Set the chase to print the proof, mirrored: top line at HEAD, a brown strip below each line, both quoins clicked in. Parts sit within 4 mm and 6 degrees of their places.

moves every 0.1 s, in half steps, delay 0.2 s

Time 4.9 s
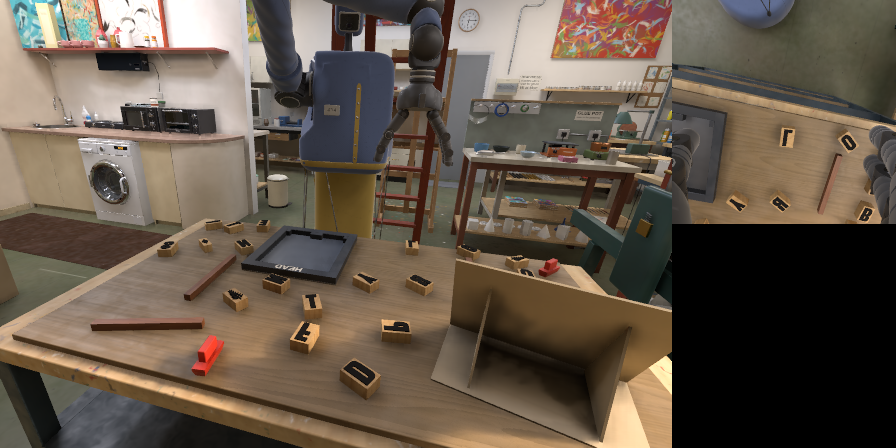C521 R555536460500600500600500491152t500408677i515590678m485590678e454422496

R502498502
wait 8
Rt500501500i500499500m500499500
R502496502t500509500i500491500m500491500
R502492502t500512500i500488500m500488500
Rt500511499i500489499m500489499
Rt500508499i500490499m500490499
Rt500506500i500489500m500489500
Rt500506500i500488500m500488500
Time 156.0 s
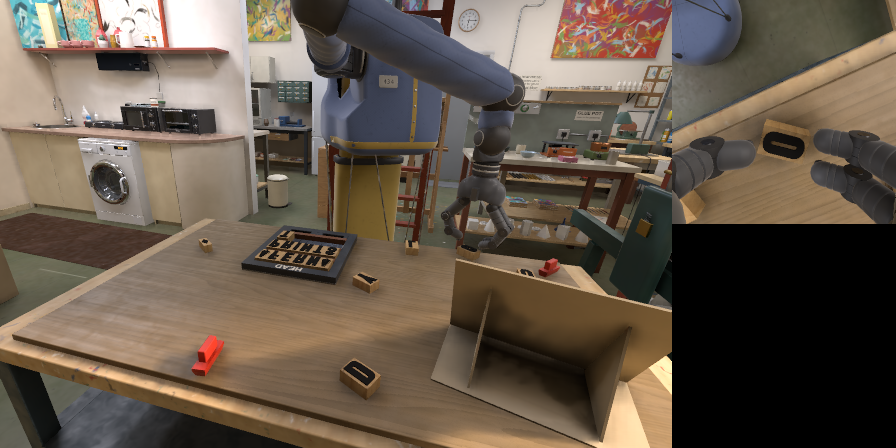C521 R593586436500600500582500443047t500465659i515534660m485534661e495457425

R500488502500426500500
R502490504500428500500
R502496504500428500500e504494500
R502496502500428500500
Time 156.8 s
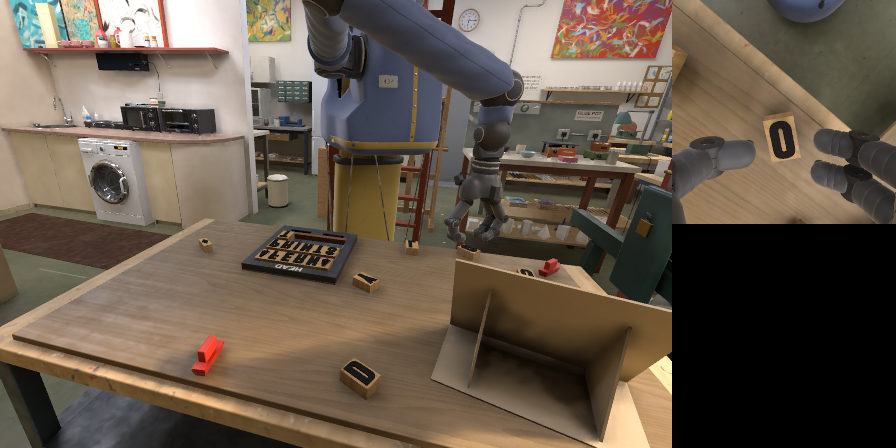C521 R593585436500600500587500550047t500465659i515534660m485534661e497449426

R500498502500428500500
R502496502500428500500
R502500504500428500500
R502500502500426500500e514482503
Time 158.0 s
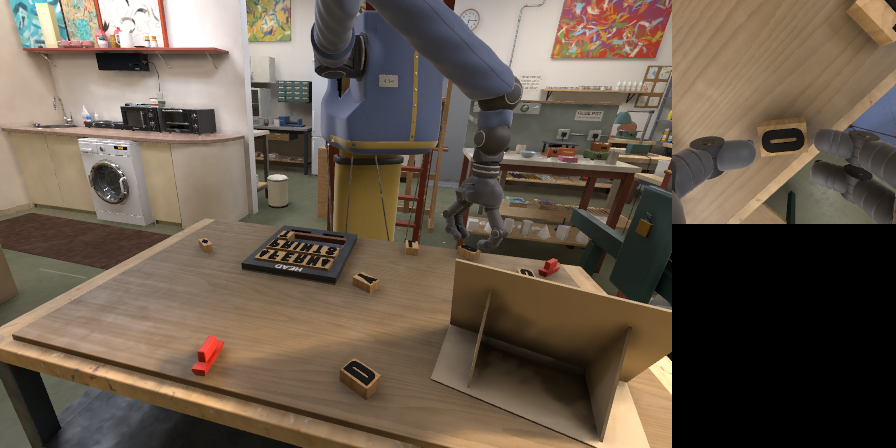C521 R593587436500600500447500585047t500465659i515534660m485534661e507436428

hold
hold
R500502502
R498506502
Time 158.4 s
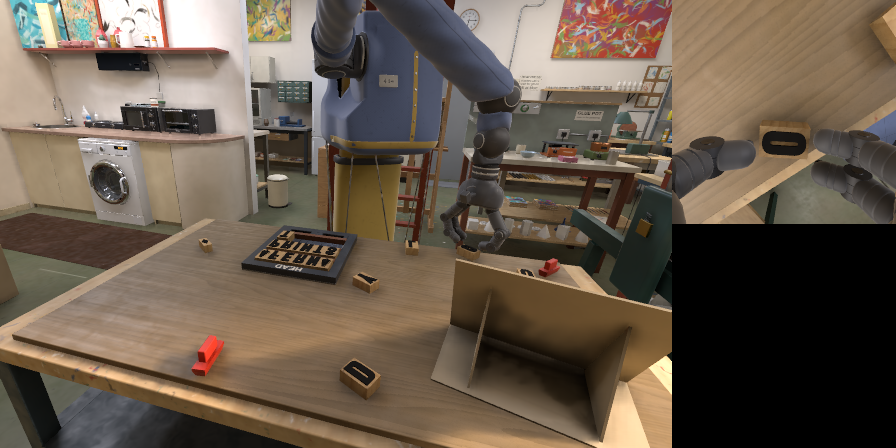C521 R593588436500600500441500581047t500465659i515534660m485534661e507436428

R498510502
R500510502t500503500i500495500m500496500
R502508502t500504500
Ri500495500
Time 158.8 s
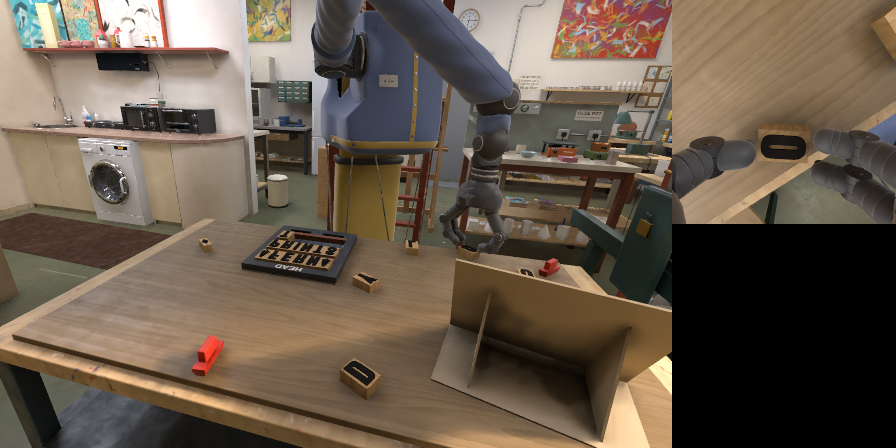C521 R592590435500600500441500581047t500465659i515533660m485534661e507438428

Rt500502499i500499499m500499499
Rt500504499i500498499m500497499
Rt500504498
Ri500496499m500497499
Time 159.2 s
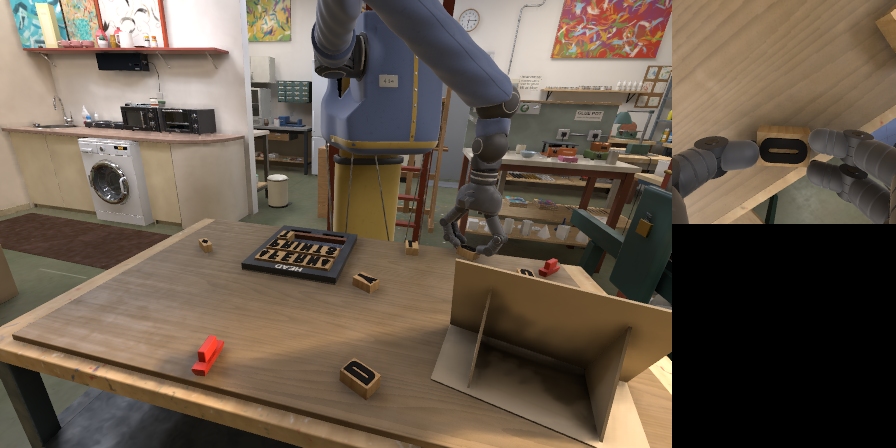C521 R592591435500600500441500581040t500468659i515530660m485530660e507438428

Rt500505498m500496499
Ri500495498
Rt500506498i500494498m500495498
hold
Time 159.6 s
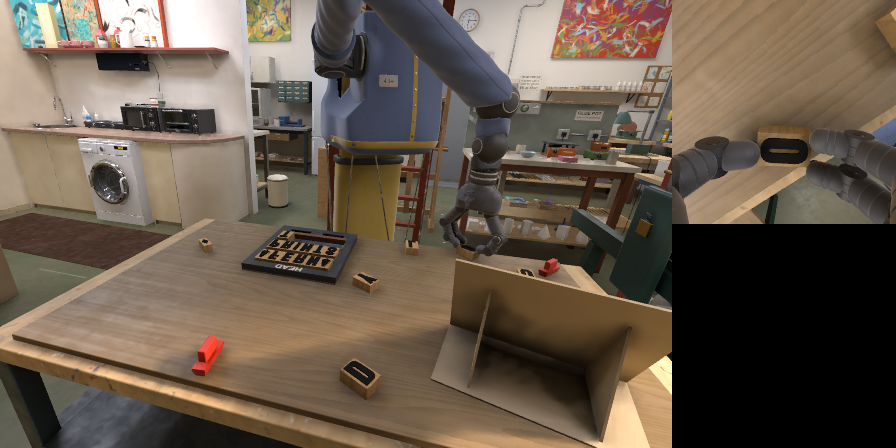C521 R592591435500600500441500581039t500468659i515530660m485530660e507438428

R498494502t500507497
R487478505500504500500
R469462505500508500500t500508497i500493498m500494498e461474504
R437458507500514500500e431472505
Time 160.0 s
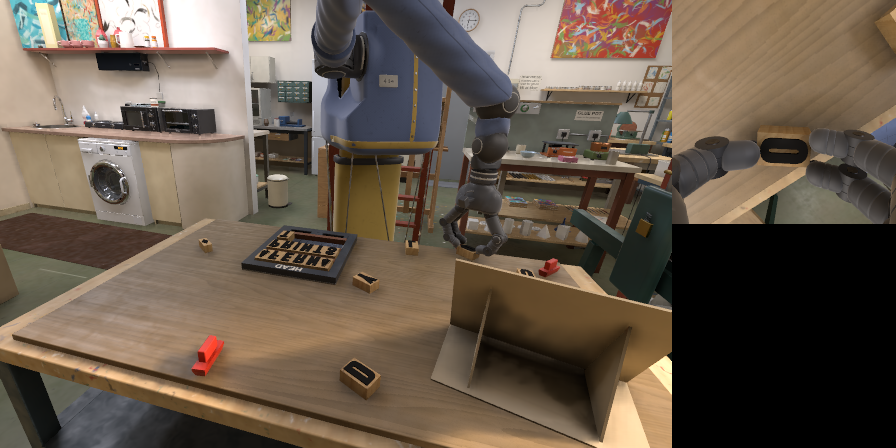C521 R592590435500600500441500581039t500468659i515530660m485530660e505437428

R408462510500520500500t500509496i500492497m500493497e403472508
R392470511500524500500e390482511
R390478513500526500500t500511495i500491496m500492497e388490514
R392488513502526500500e390496517
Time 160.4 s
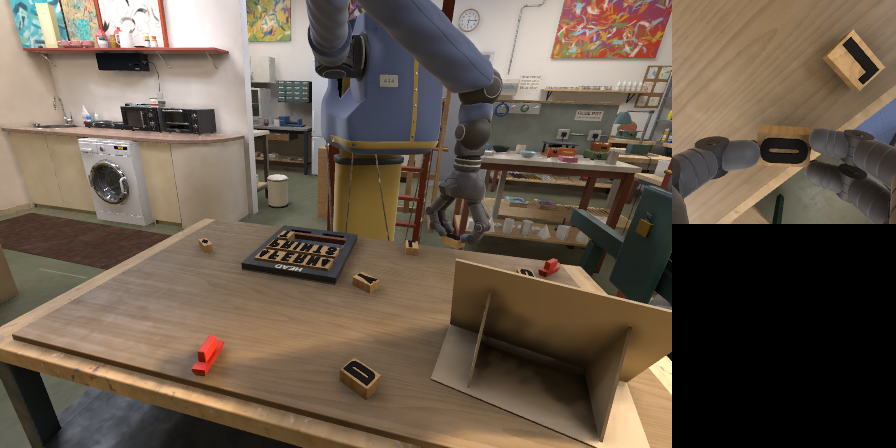C521 R576582437500600499452501588039t500468659i515530660m485530660e485431430

R392494511502524502500e391500521
R390496511502524502500t500512495i500490496m500491497e389504527
R390498513500524502500e388506530
R390498513500524502500e388506536
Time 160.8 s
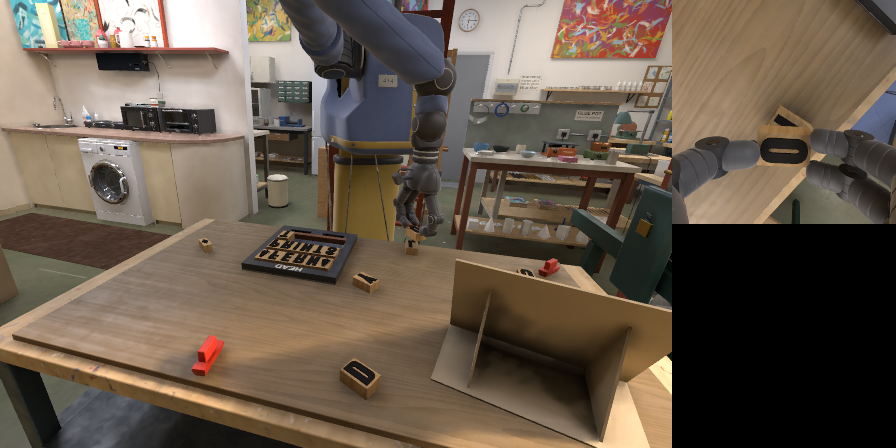C521 R551580439501600500470500595039t500468659i515530660m485530660e460430435

R392500513500526502500e385508542
R390500511500526502500e388512549
R390500511500524502500e385512556
R392500513500524502500e387516563
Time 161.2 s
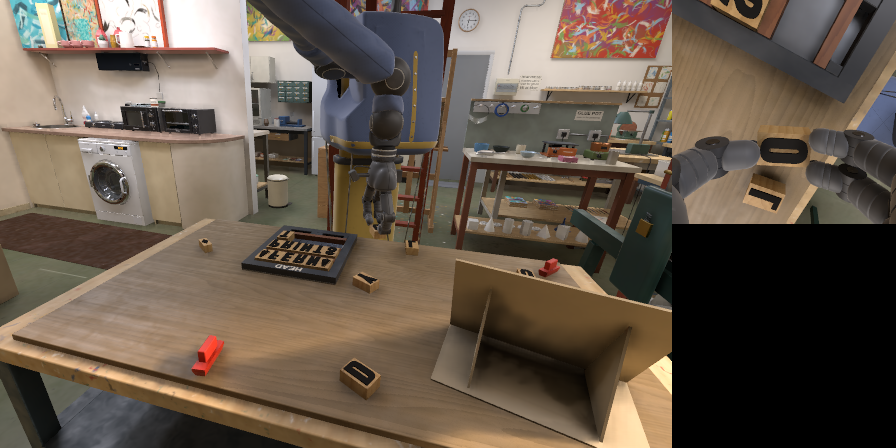C521 R526581441501600499489501599039t500468659i515530660m485530660e435431445

R392502513502524502500e388520569
R392502511502524502500e390522575
R394502511500524502500e389530583
R404502510500522502500e393550585
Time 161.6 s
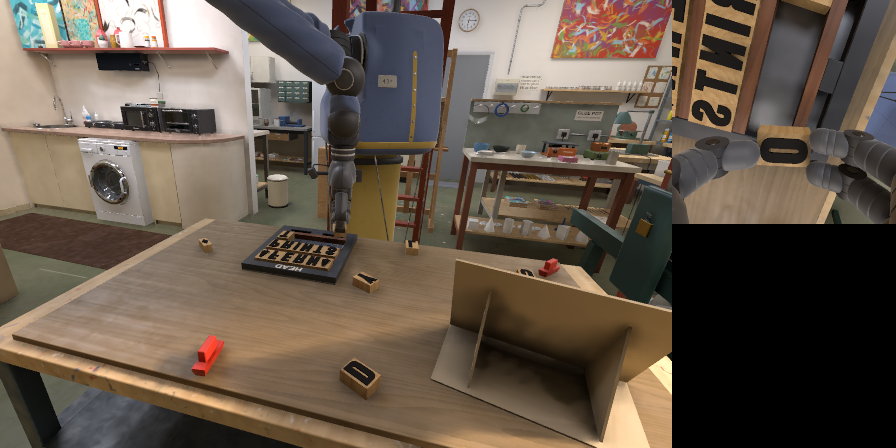C521 R502581443501600500508500600039t500468659i515530660m485530660e410435461

R419504510500518502500e407566581
R447504507500512502500e440556556
R476502503500508502500e467534531
R494500501e491516509
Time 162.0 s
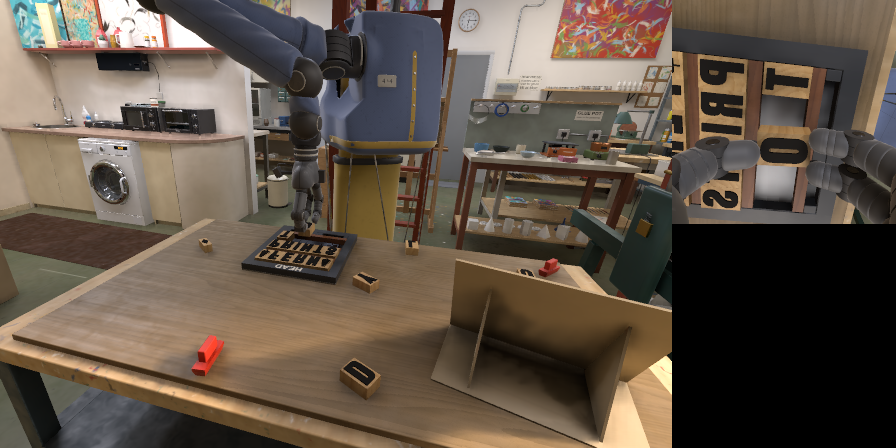C521 R481583445501600500523500597039t500468659i515530660m485530660e391446478

R502498502
hold
hold
hold
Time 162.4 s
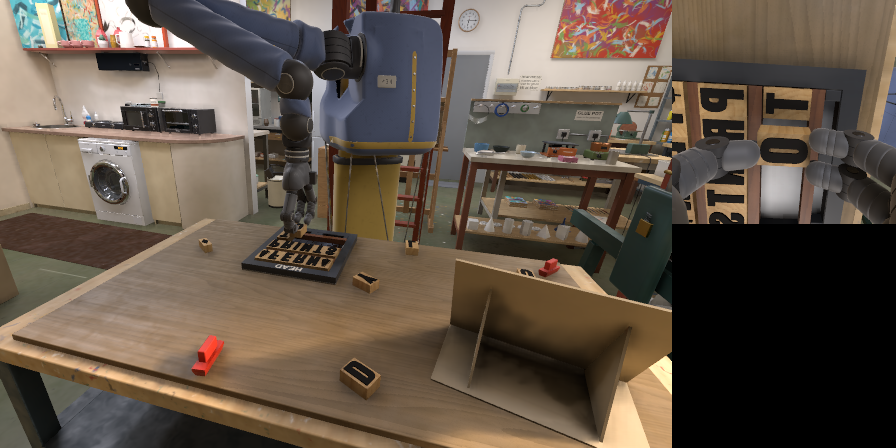C521 R479583445500600500525500597039t500468659i515530660m485530660e389448479

hold
R502500504500500502500
R502506504500500504500e496516498
R502512504e500526496
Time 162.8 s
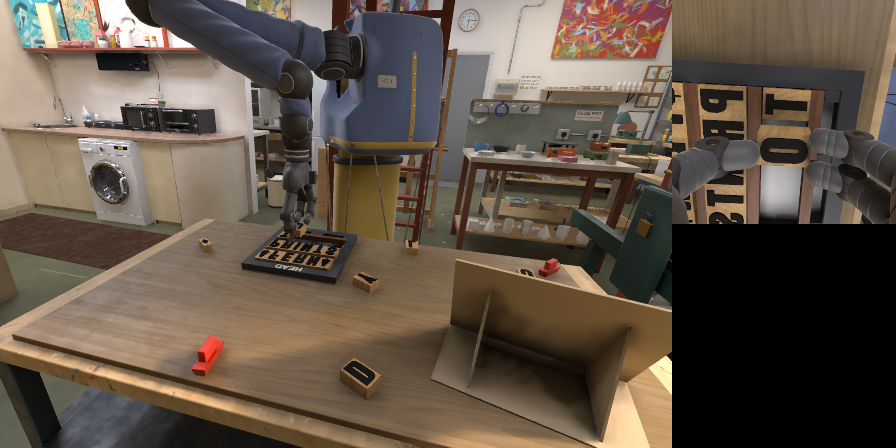C521 R479583445500600500525500597039t500468659i515530660m485530660e390448479

R502518504500500504500e501526494
R500518502500500504500e501524494
R500514502e502522496
R498510504500500502500e498524502
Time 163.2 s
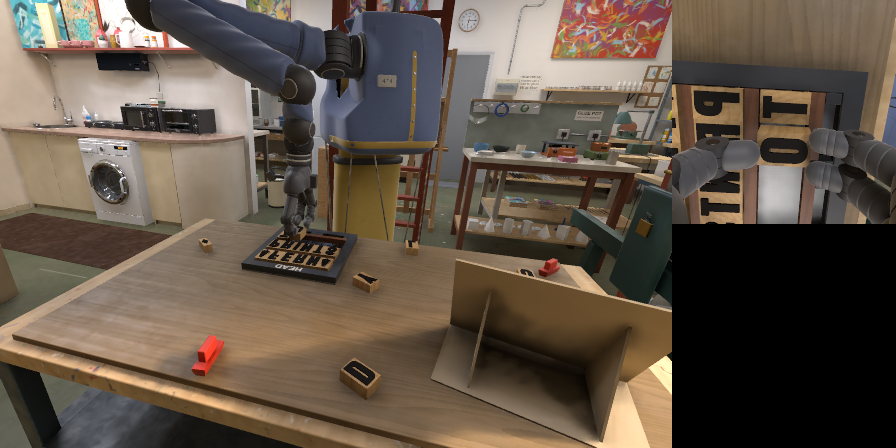C521 R479587446497600500525501597039t500468659i515530660m485530660e391453476

R495508506t500510496i500492497m500493497e493524507
Rt500503499i500497499m500498499e489518511
Rt500499500i500501500m500501500e489518511
Rt500498500i500502500m500502500
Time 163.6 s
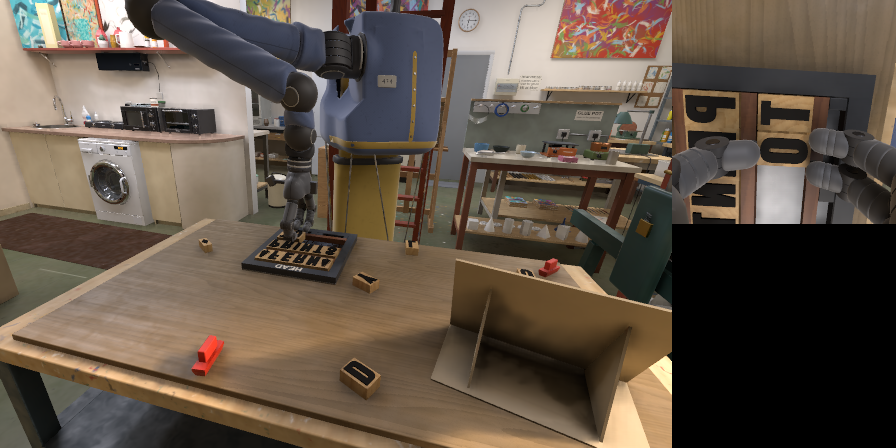C521 R478589446496600500525501597039t500468659i515530660m485530660e390456477

Rt500497500i500503500m500503500
Rm500502500
Rt500499500
Rt500500499e493510507
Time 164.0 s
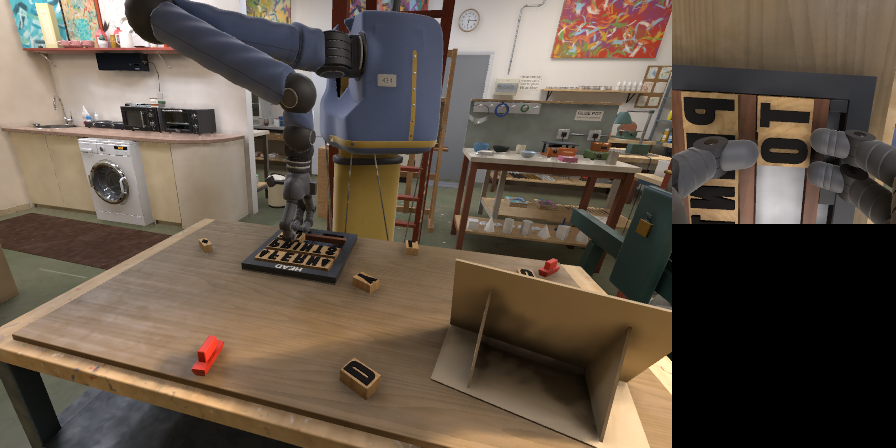C521 R478590446496600500525501597043t500466659i515532660m485532660e390458477

hold
Re493512507
hold
R502498502
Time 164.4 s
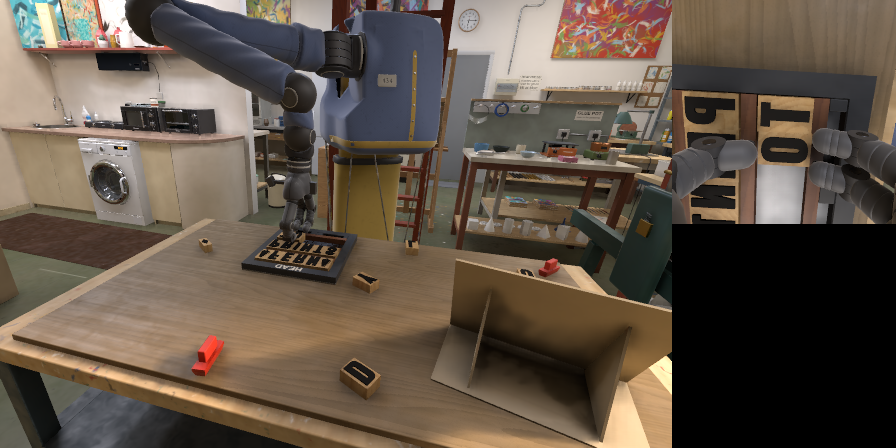C521 R478589446496600500525501597044t500466659i515533660m485532660e389459478

hold
hold
R502486500
R505478492500498500500
R513476467500490496500
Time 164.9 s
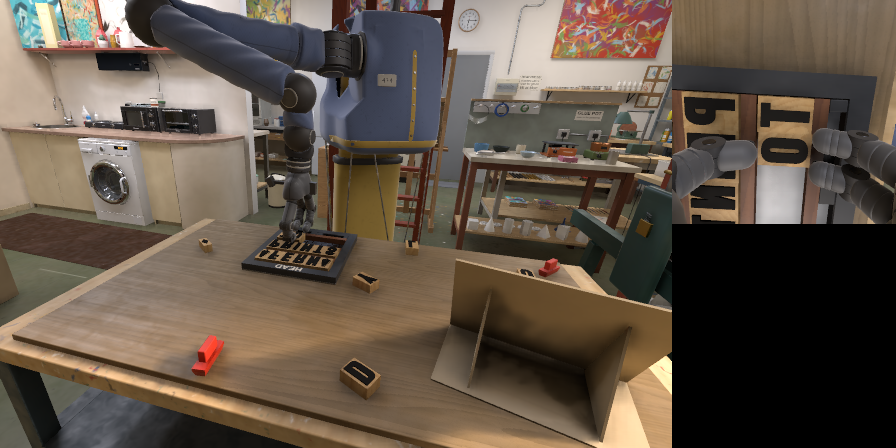C521 R478589446496600500525501597044t500466658i515533660m485532660e389459478

R521478438499482494500t500499500i500501500m500502500
R527484412498476496500e525488470
R535490399500472498500t500499500m500501500e550484447
R537492393500470500500e556486442
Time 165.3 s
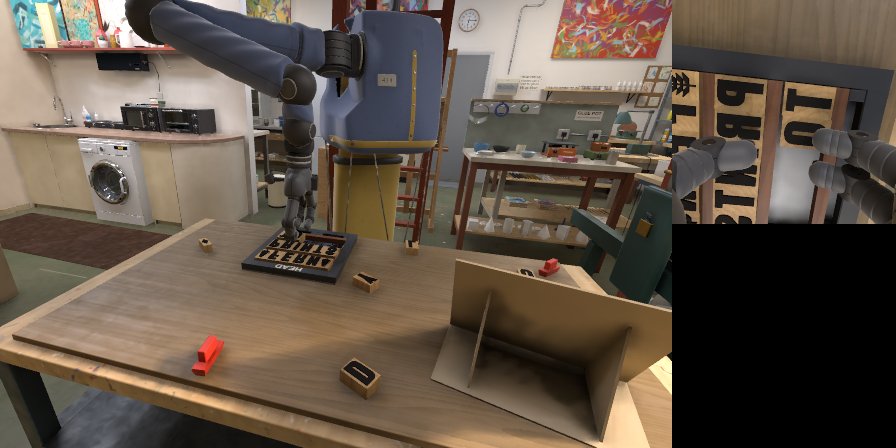C521 R481585436499600500516500599045t500465658i515533661m485533660e393457474

R537492395498470500500e556488446
R535496397498472500500e560490446
R533496397498472500500e564492446
R533496395498470500500e568496447
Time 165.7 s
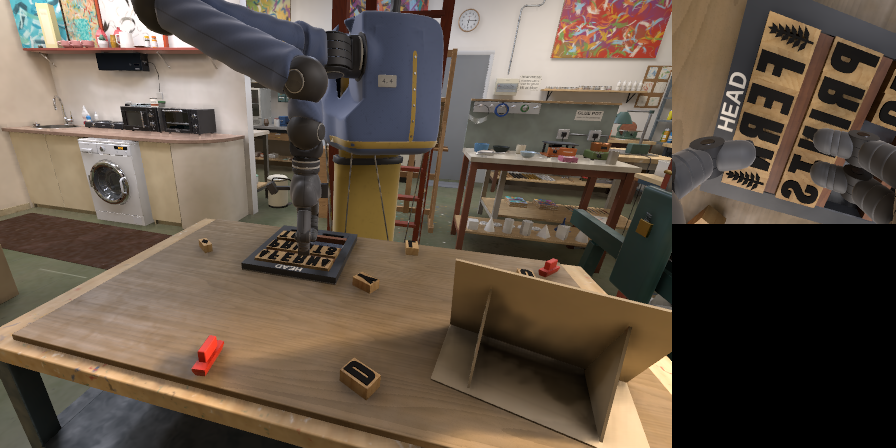C521 R489584412500600501493499600046t500465658i515534661m485534660e406453460

R535496395498470500500e572496447
R535496395498472500500e574496449
R535498395498472500500
R535498397496470500500
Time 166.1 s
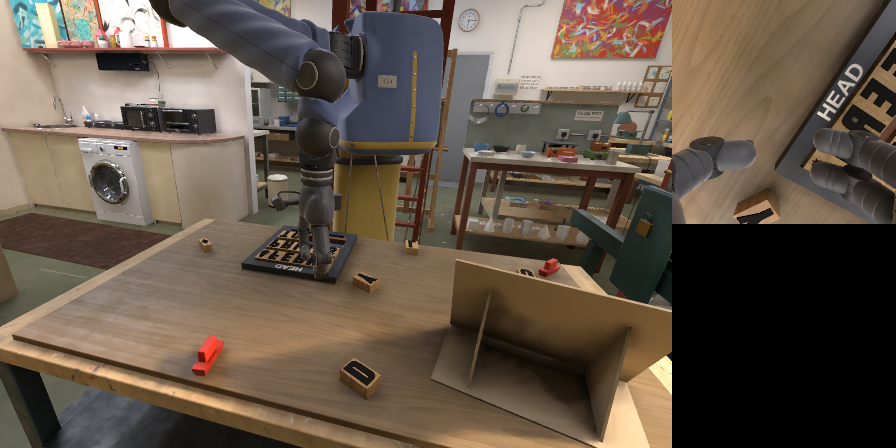C521 R496584388500600501471499596047t500465658i515534661m485534660e423451448

R535498397496470500500
R533498395498472500500
R535500395498472502500e603510455
R535500395496470502500e607520457
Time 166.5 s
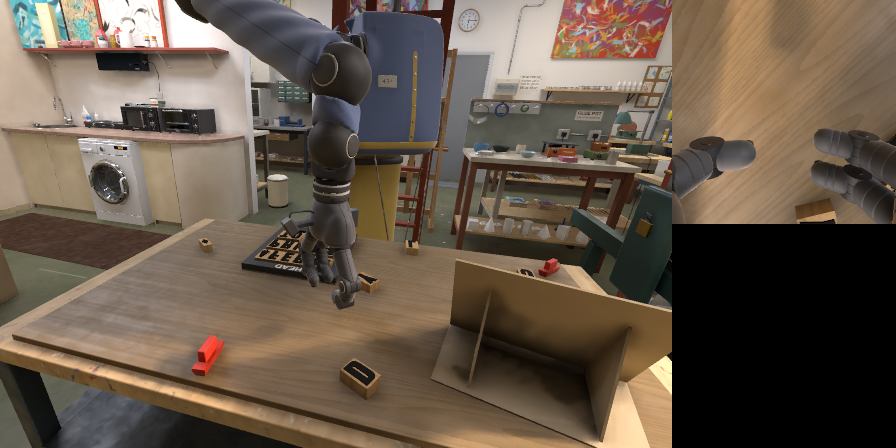C521 R504584364500600501450499586047t500465658i515534661m485534660e441452438

R535500397496472502500e609538461
R530506409498474500500e604544467
R526508422498478500500e602542470
R517508452496486502500
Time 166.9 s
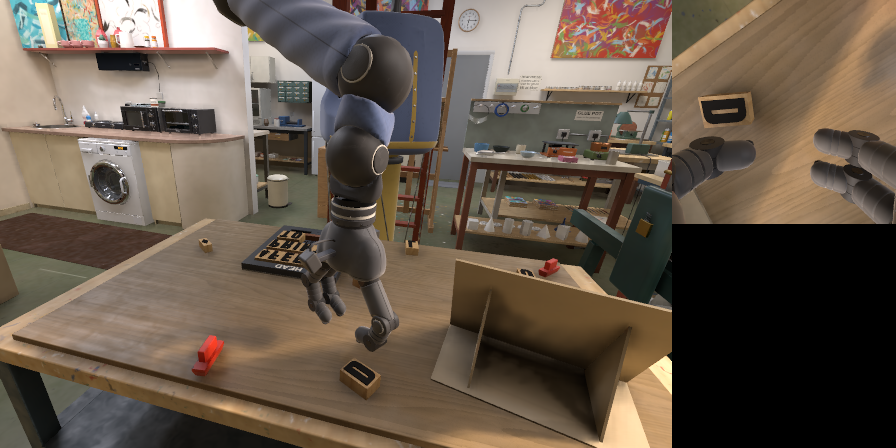C521 R511585340500600501432499573047t500465658i515534661m485534660e465457429

R510506477496494502500
R501504494
hold
hold
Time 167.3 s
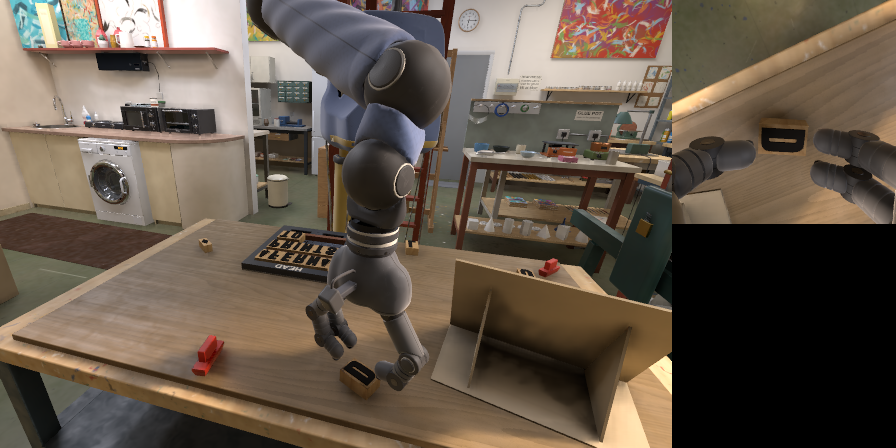C521 R514587330500600500426500567047t500465658i515534661m485534660e475461427

hold
R502502504
R500508504
R498510504
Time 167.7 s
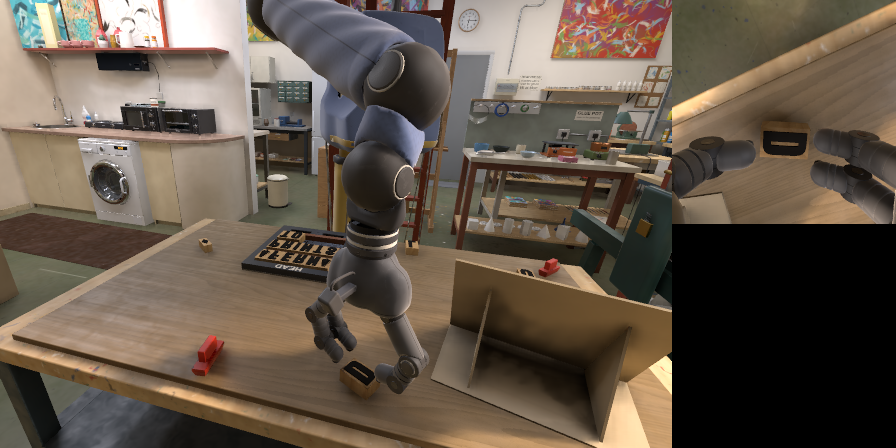C521 R514587330500600500426500567047t500465658i515534661m485534660e474461427

R500508504t500503500i500495500m500496500
R502506504t500504500m500495500
R502502504t500503500i500494500m500495500
Rt500501500i500499500m500499500
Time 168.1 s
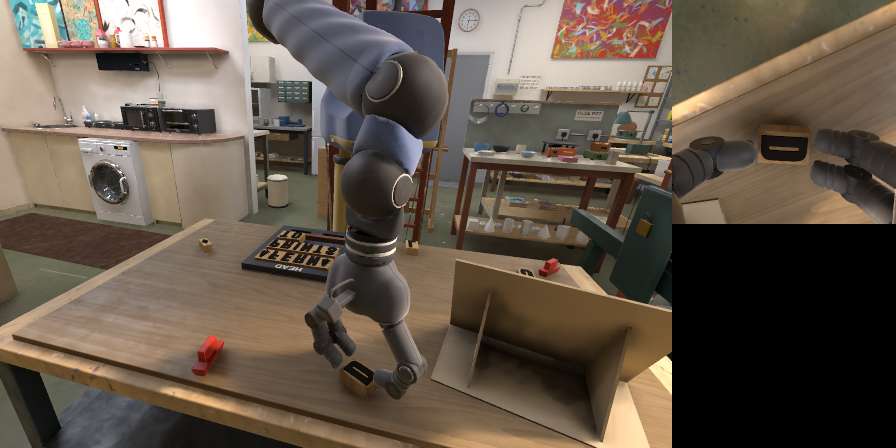C521 R514590330500600500426500567043t500466659i515531661m485532660e475463427

Rt500504499i500497498m500498499
Rt500508497i500494497m500495498
Rt500512495i500491496m500492497
hold
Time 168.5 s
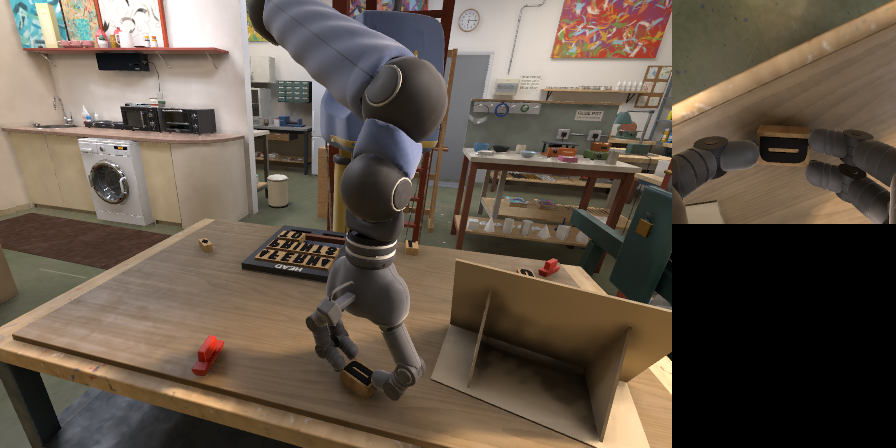C521 R514590330500600500426500567039t500468659i515529660m485530660e475463427

Rt500513495i500490496m500491497
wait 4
R500498504
hold
hold
hold
R496480518500504500500
R492462537500510500500
R485462569500518500500
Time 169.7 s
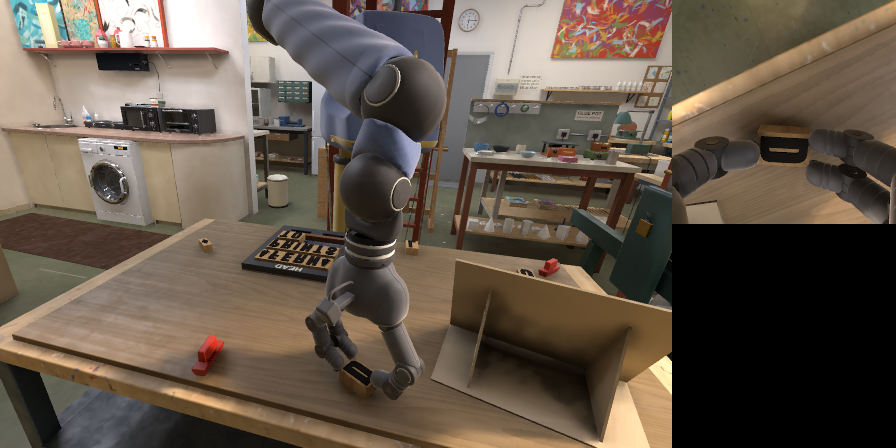C521 R514590331500600500426500567039t500468659i515530661m485530660e472462427

R478474598500524500500
R474480612502530500500
R474482614502532500500
R476486614502530500500e412496537
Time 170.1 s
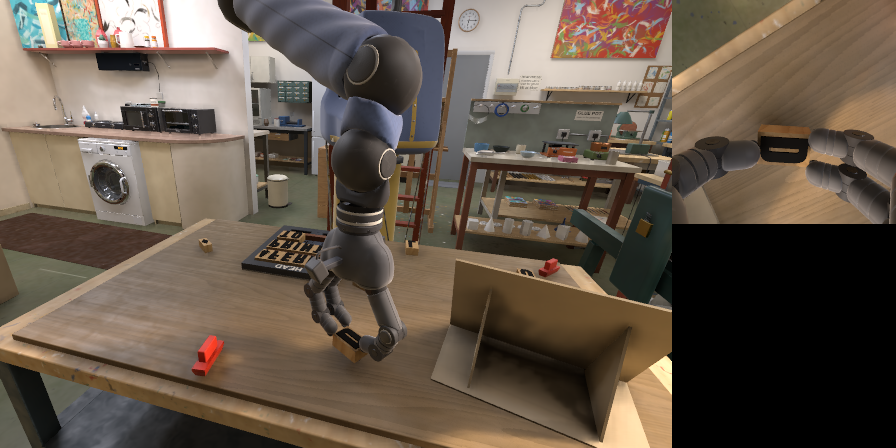C521 R509584347500600499437501578039t500468659i515530661m485530660e449456434

R476486614502530498500e413496541
R476486614502532498500e417500544
R474488616504532500500e425504542
R474486614504530500500e427504545
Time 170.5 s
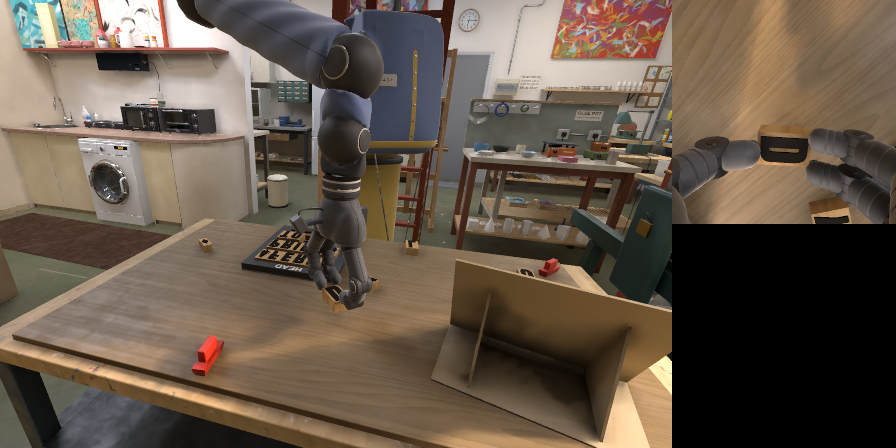C521 R504581372500600498457502590039t500468659i515530661m485530660e428454444

R474488614502530500500e429508547
R474494614502532500500e433514547
R476498614504532498500e434514549
R476498614504530498500e438512550
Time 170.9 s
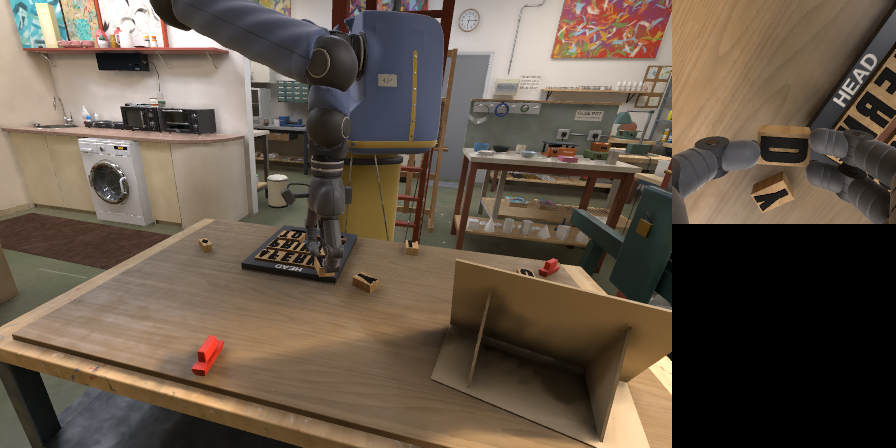C521 R498579397499600498480502598039t500468659i515530661m485530660e412455455

R474500614502530500500e442512550
R474500614502532500500e446512551
R474502614502530500500
R477506602502526500500
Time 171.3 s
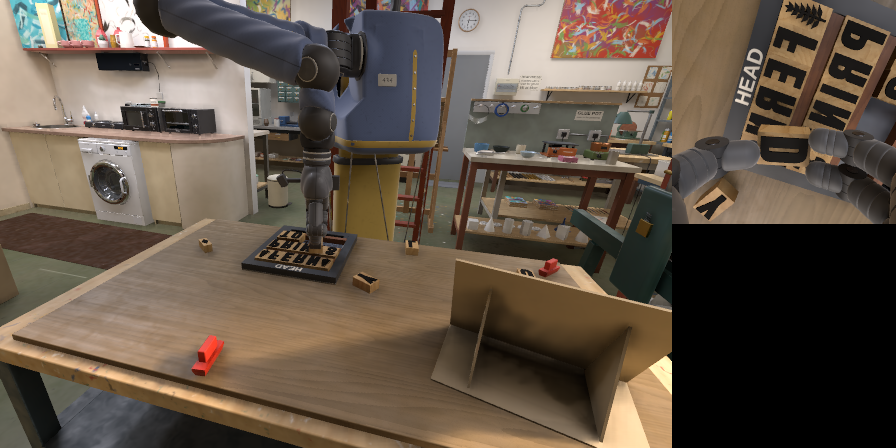C521 R492580421500600498503502600039t500468659i515530661m485530660e399457467

R481510586504524500500
R488512557504516500500
R495512530502508500500
R501506514
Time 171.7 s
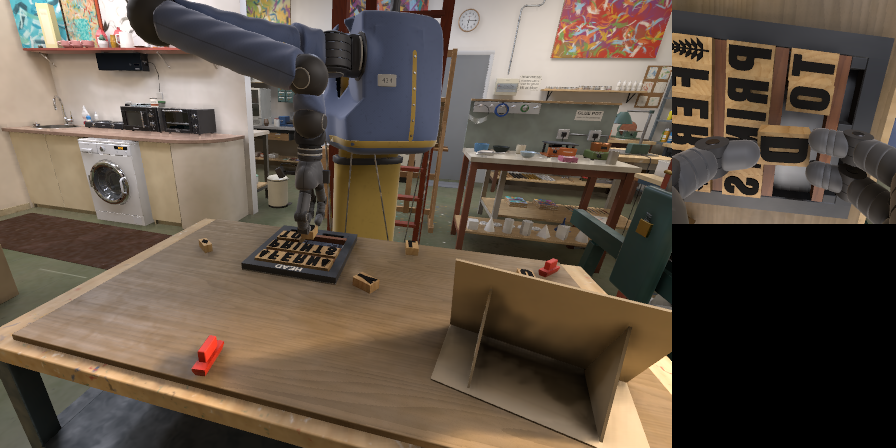C521 R487581442500600499523501597039t500468659i515530661m485530660e391461475

hold
hold
hold
hold
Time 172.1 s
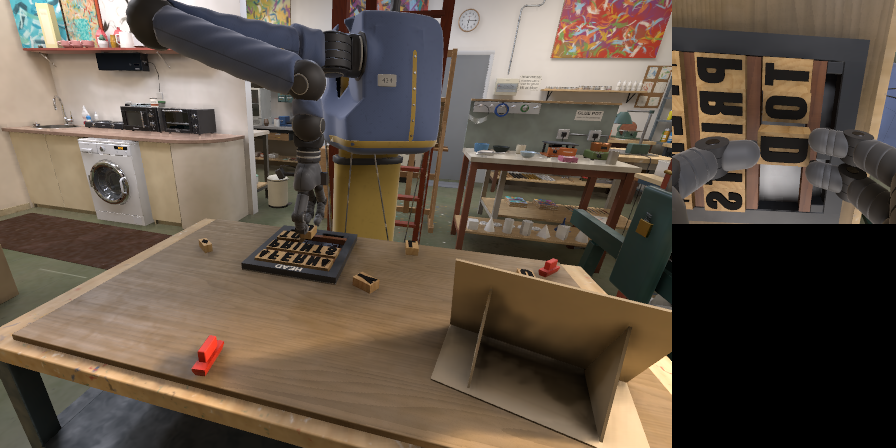C521 R486583444500600500525500597039t500468659i515530661m485530660e391461476

hold
R502498500
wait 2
R502496502
hold
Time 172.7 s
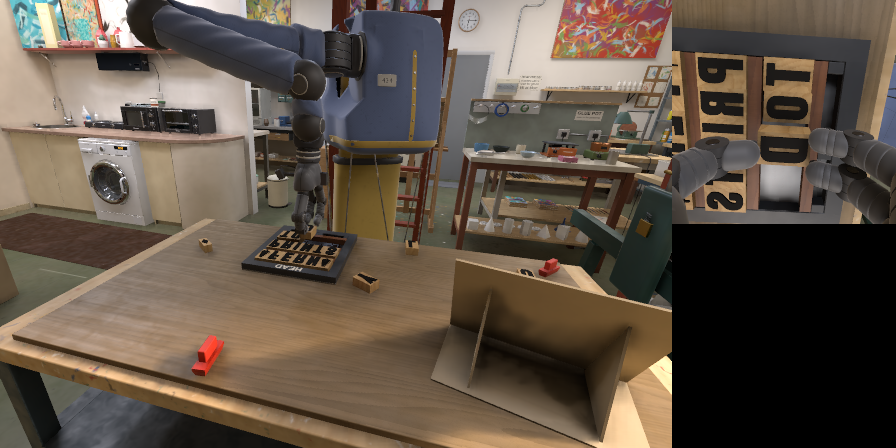C521 R486583444500600500525500597039t500468659i515530661m485530660e391461475

hold
R504500502500500502500
R506504503
R506510503500500504500e511496487
R504516502499500506500e514500483
R502518502499498506500
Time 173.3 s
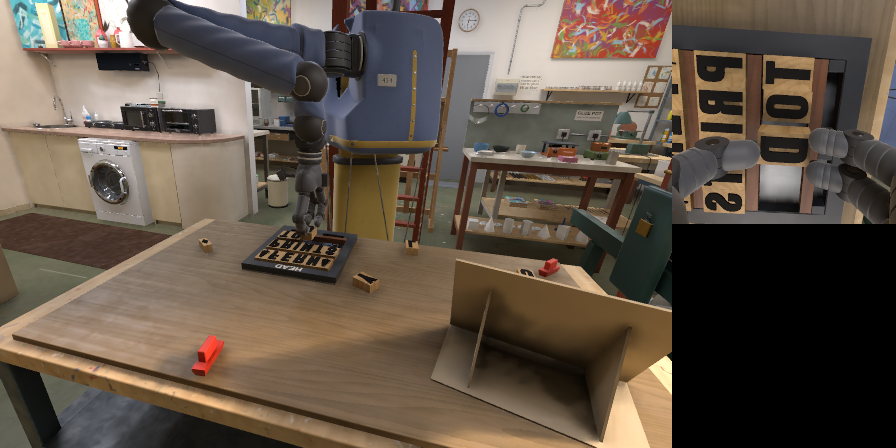C521 R487585444498600500525500597039t500468659i515530661m485530660e393461473

R500518504501498506500
R498512504
R496506504t500510495i500492497m500493498
R498502504t500503498i500497499m500498499
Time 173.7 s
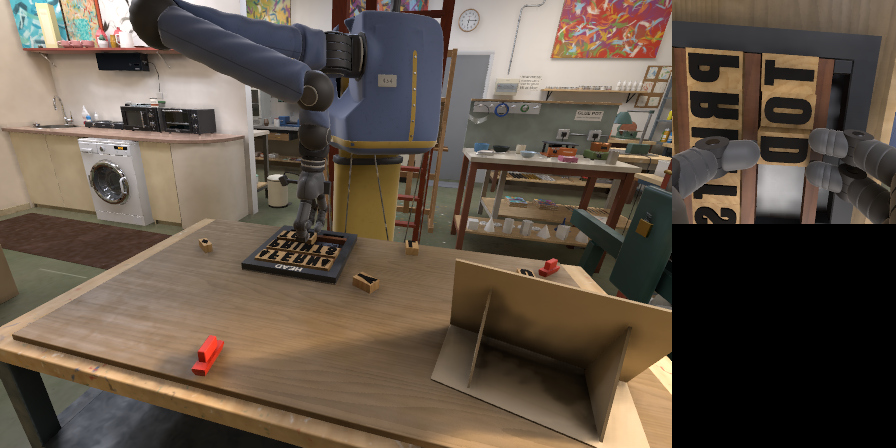C521 R487589444494600501524501597039t500468659i515530661m485530660e396462470

Rt500499500i500501500m500501500
Rt500498500i500502500m500502500
Rt500497500i500503500m500503500
Rm500502500
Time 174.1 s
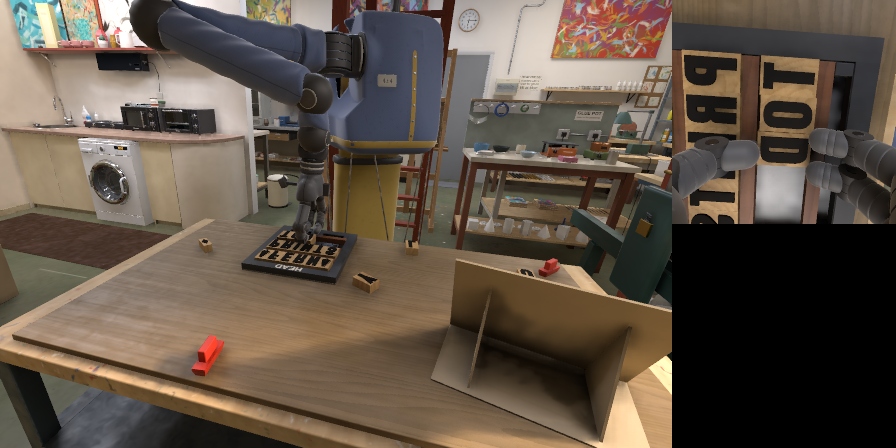C521 R486590444495600501524501597040t500468659i515530661m485530660e396462470

hold
hold
Rt500501500
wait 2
R504486500
R510474497500498500500
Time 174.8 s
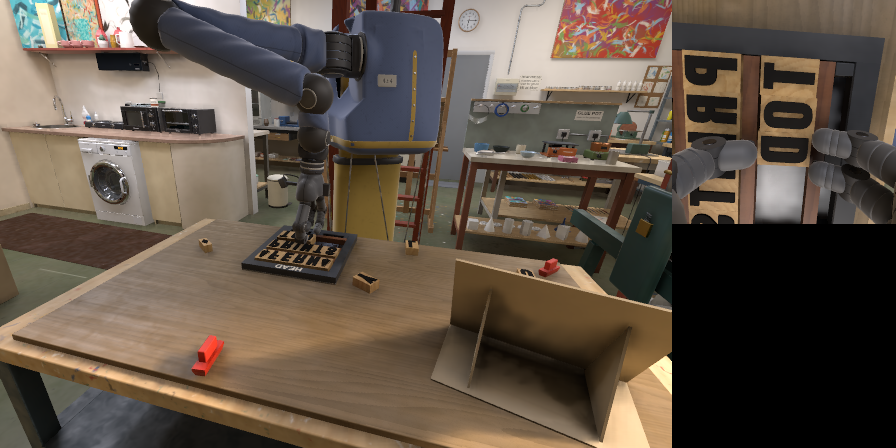C521 R486590444495600500524501597044t500466659i515533661m485532660e396462470

R534474483499486494500
R564480464499474490500t500498500i500502500m500502500
R586486449501466492500e554488447
R601492442500460498500e580484426
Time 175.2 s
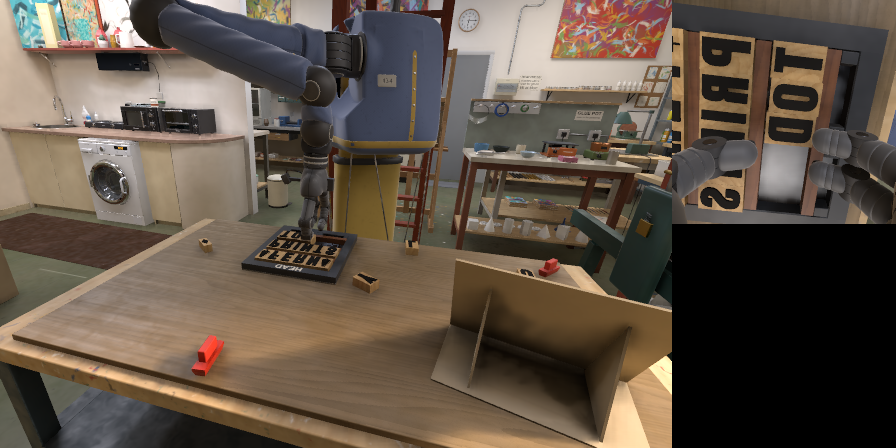C521 R493585439499600500514501599044t500466659i515533661m485533660e399461467

R607494439500458500500e593490423
R607494441500458500500e594490429
R603494440498458498500e597494438
R603494440498458498500e594494444
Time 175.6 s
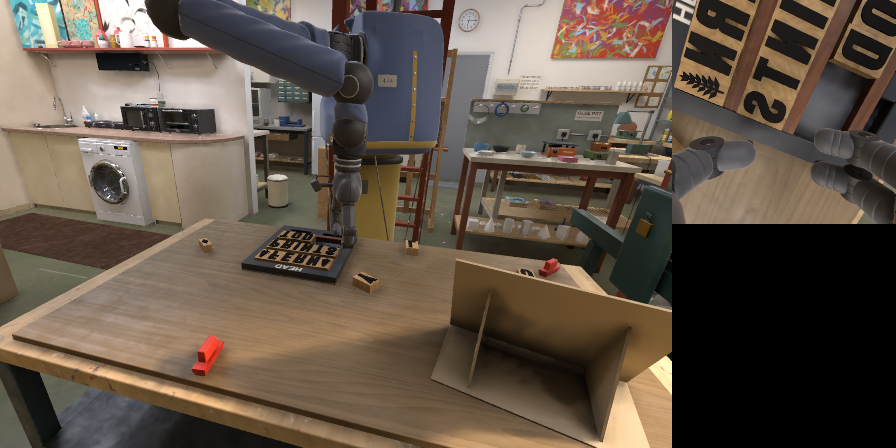C521 R516584426499600501482499598047t500465659i515534661m485534660e420458449

R603498440498458500500e600498446
R605496439498458500500e604500451
R605498441498458500500e603500457
R603498440498458498500e604498463
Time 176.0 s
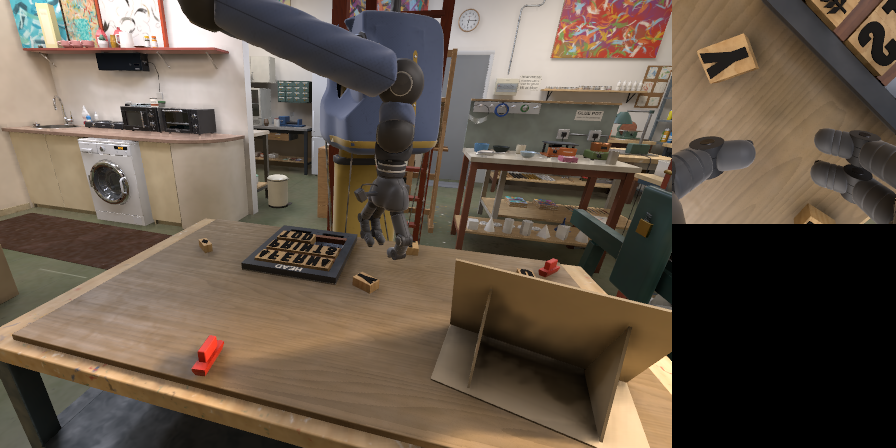C521 R539584412499600501452499588047t500465659i515534661m485534660e443456436

R603498442498458498500e602494468
R603498440498458498500
R603498440498460500500
R605498441498460500500
